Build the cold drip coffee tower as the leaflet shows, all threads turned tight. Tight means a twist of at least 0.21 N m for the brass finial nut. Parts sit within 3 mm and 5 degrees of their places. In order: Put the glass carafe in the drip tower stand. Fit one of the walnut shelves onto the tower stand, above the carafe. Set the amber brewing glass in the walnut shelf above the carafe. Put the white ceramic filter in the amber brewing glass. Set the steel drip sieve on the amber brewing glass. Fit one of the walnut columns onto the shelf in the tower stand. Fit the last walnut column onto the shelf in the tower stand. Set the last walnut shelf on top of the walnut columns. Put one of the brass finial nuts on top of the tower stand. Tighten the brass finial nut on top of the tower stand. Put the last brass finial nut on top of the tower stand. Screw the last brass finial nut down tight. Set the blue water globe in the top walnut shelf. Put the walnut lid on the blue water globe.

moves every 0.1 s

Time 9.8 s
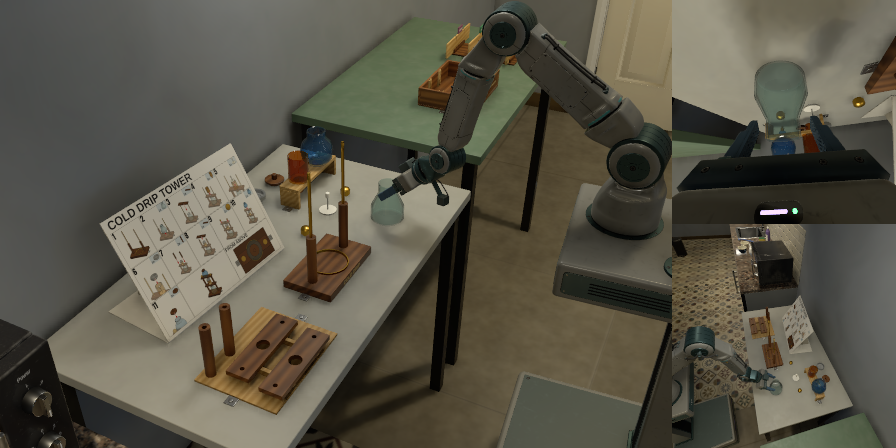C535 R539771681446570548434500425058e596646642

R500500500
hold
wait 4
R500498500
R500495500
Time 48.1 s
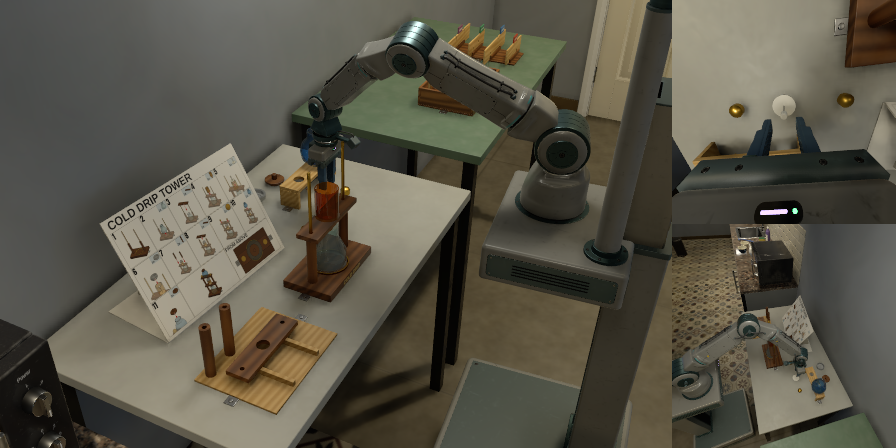C535 R497774692500600501452501413033e545659644

R500522500
R500517500
R500510500
R500506500
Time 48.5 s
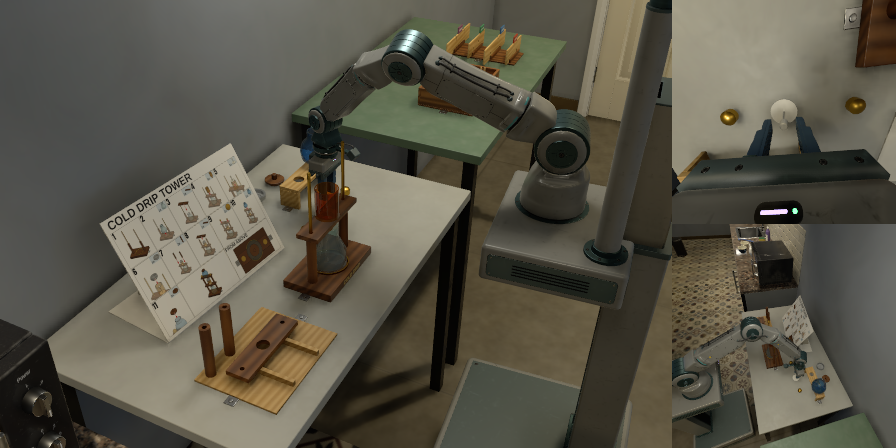C535 R497782692501600501452501413033e544664646

R500502500
hold
hold
hold
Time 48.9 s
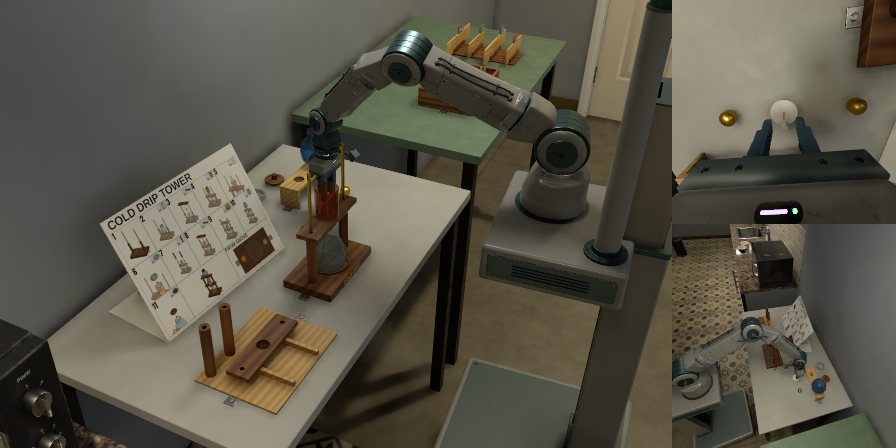C535 R497782692500600501452501413033e543664646

R500500500499500500475
hold
R500500500500500500500
hold
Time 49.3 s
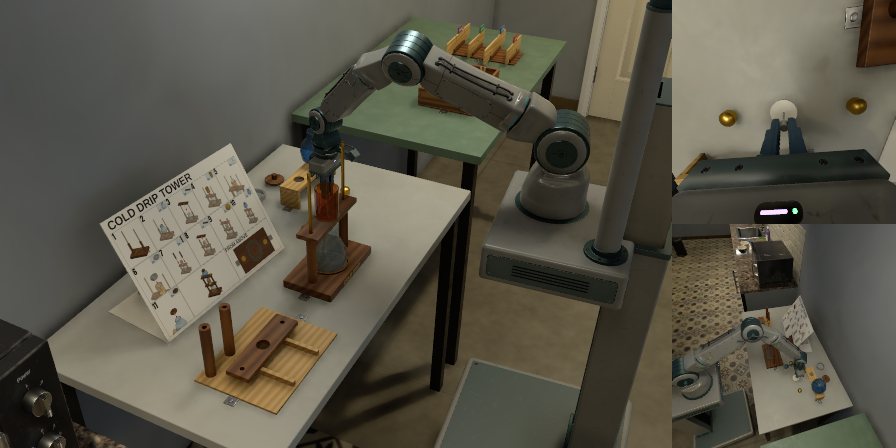C535 R497782692500600500452500413011e544664646

R500500500
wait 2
R500498500
R500494500
R499487500500499500500
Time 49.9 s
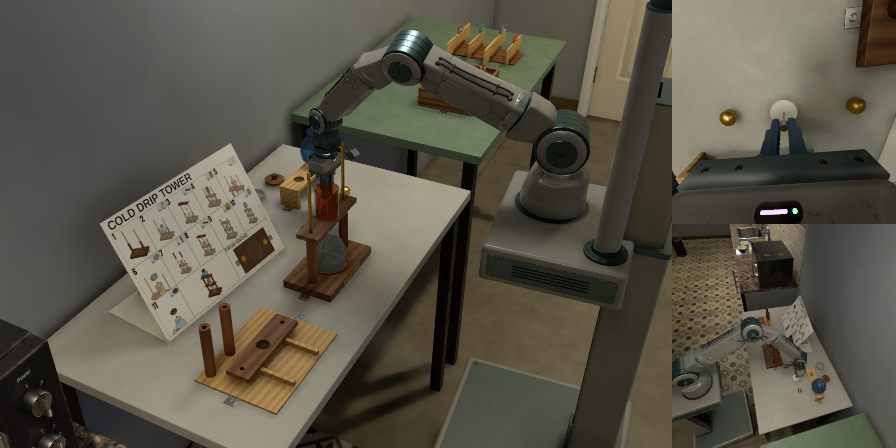C535 R497781692500600500452500413011e544664646

R497480500501497501500
R494471499501495503500
R491464496501493504500e509477490
R489460489502493504500e510475484
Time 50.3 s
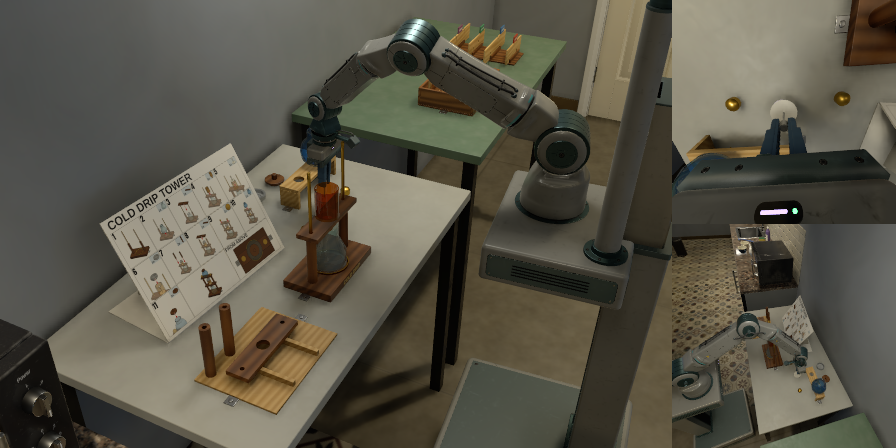C535 R495770692497600501457500410011e547656644

R489459480502494503500
R490459471501498502500
R493460466501502501500
R495462462501505501500
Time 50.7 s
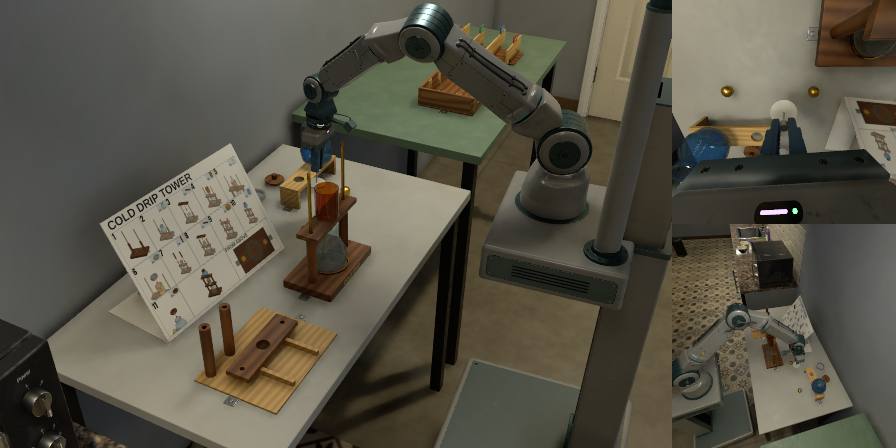C535 R490753681493600503461501408011e552645634

R496462459500506500500
R496462459499507500500
R496462459500506500500
R496462459500506500500
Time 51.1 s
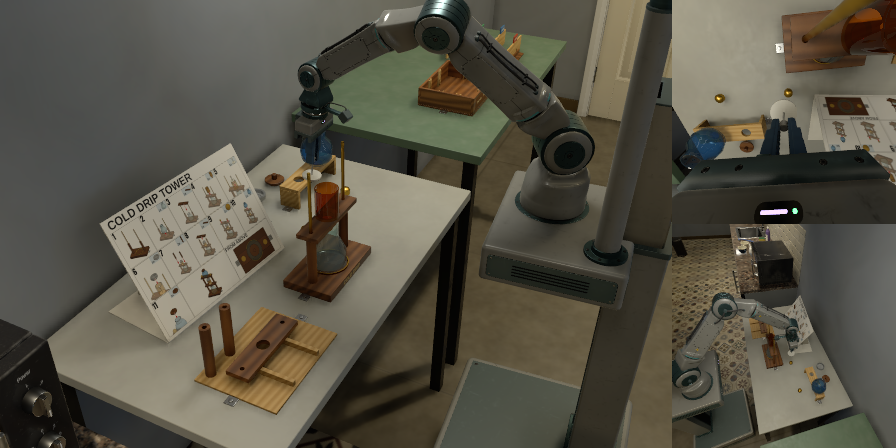C535 R488737664493600504452500412011e559635621

R496462458500506499500
R497463459500506499500
R498465459499506500500e516488476
R503472460499503499500
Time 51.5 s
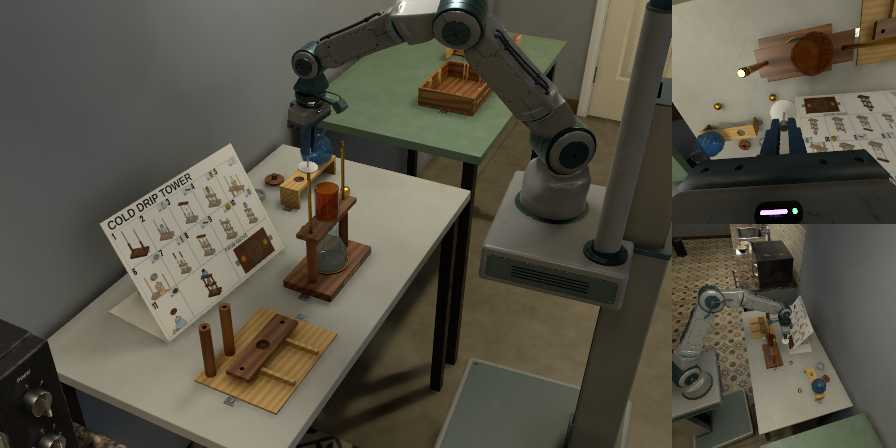C535 R487721647493600505445500417011e566629611

R509480461499500498500
R516492465498497497500
R521500470497495497500
R521506477497494497500
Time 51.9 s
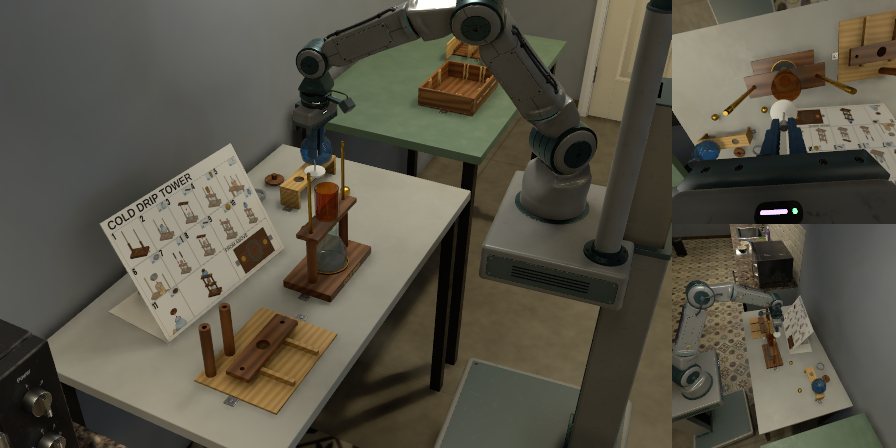C535 R493717632497600502447500415011e573625606

R517508483498494497500
R511508490499496498500
R506506495499498499500
R502504498
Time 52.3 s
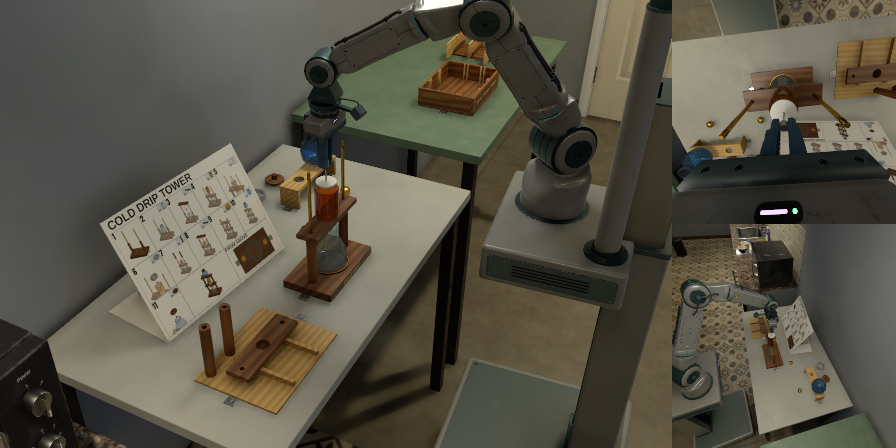C535 R498720626499600500453500412011e575623605

R500503500
R500503500
hold
hold
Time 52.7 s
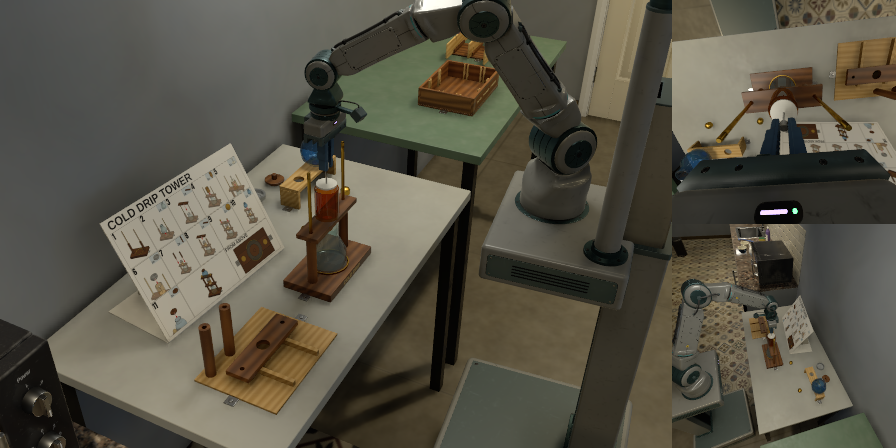C535 R498721626499600500453499412011e575623605

R500500501
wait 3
R500501500
R500504500
R501506501500499499500
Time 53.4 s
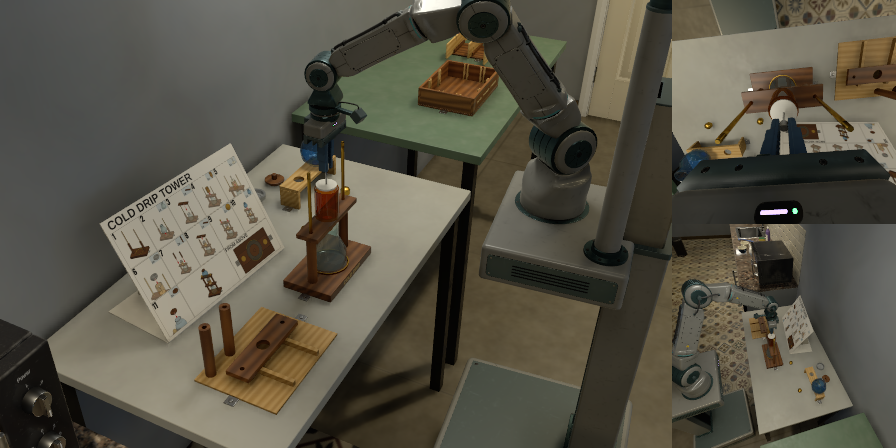C535 R498722626499600500453500412011e574624605

R501506501
R500505500
R500505500
R500505500
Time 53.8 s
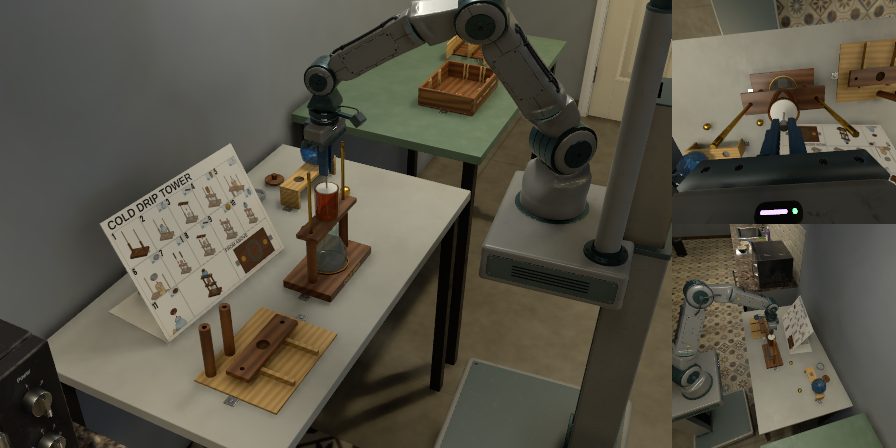C535 R498724626500600500453500412011e573624605

hold
hold
hold
R500503501
R500508501
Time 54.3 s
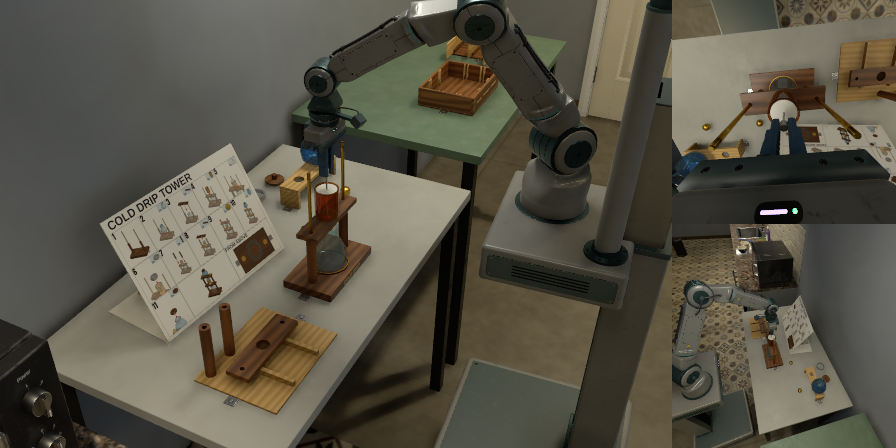C535 R498725627500600500453500412011e573625605

R500517500
R500525500
R500529500
R501527500
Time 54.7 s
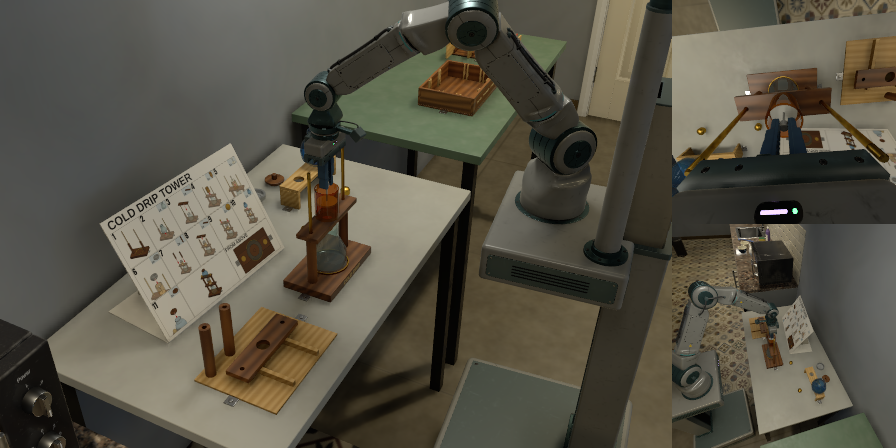C535 R498735627500600500453500412011e569628605

R501519500
R500512500
R500506500
hold
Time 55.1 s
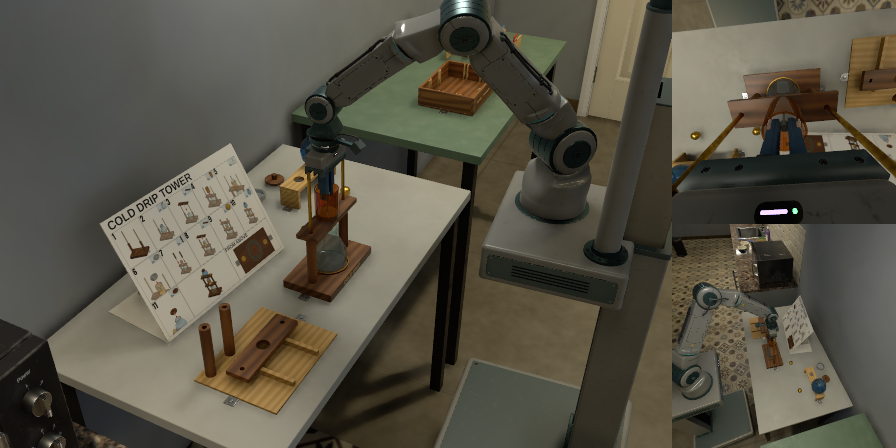C535 R498741627500600500453500412011e566630605

hold
hold
R500500500500500500508
hold
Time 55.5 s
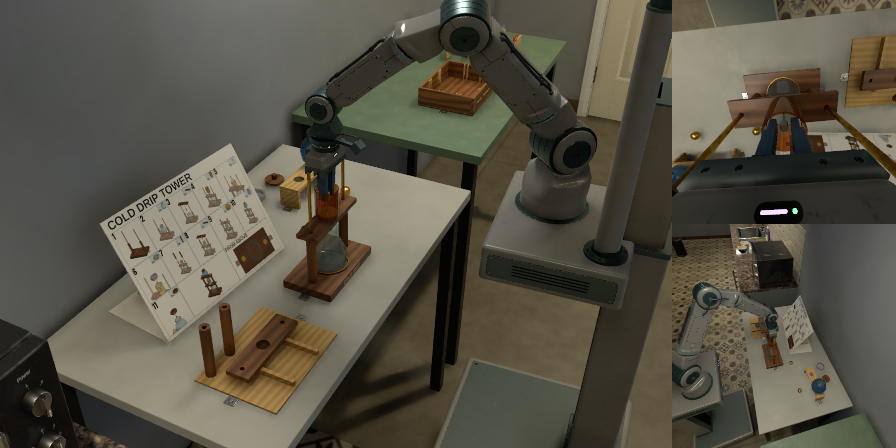C535 R498741627500600500453500412019e566630605

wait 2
R500498500
R500495500
R500489500
R500483501
